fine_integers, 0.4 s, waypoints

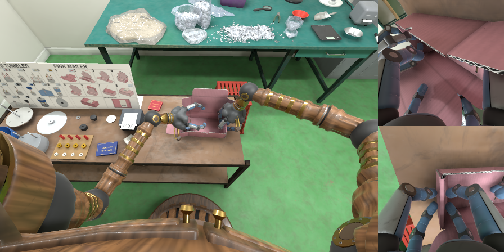R 627 -128 47, -2 18 -98, 66 74 12, 32, tips 0 -26 176, 26 1 176, 1 27 176, -23 0 175. L 643 36 68, 47 -74 -48, -41 29 -86, 105, tips 0 61 178, 63 0 178, 0 -63 179, -63 0 179. Base. Camera 100 10 858, 52 7 -85, 14 -99 0
62718,-12764,4681,-10719,-28563,-2512,3247,0,-2552,17595,2607,114,17581,109,2655,17592,-2284,-37,17486,64327,3558,6801,-9435,23699,-14927,10450,0,6076,17778,6312,-3,17844,14,-6334,17875,-6322,30,17871,0,0,0

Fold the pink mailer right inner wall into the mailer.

62809,-12783,4626,-10716,-28553,-2510,1020,0,-1888,17348,1392,18,17141,13,1440,17135,-1365,24,17150,64248,3432,5643,-9424,23652,-15070,13640,0,9242,17871,6340,-2,17848,14,-6366,17879,-5921,124,17799,-4,3,1
